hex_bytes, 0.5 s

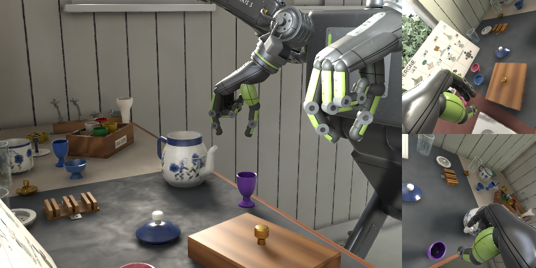R 61 215 883, -1 100 1, -96 -1 28, 28, tips 15 17 124, 15 76 126, 6 44 74, -10 40 66, -21 39 60. L 168 131 532, 0 100 0, 100 0 -5, 13, tips 15 -33 125, 24 -60 125, 6 -61 126, -10 -40 66, -21 -39 60. Base. Camera 363, 0 25 97, 100 1 0

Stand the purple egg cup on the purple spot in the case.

90A6839FE8017FE7E8B538008008008008008008008008008008008008008008008007FC801800800800DD5800800800800800800800800800800800800800800800800800800
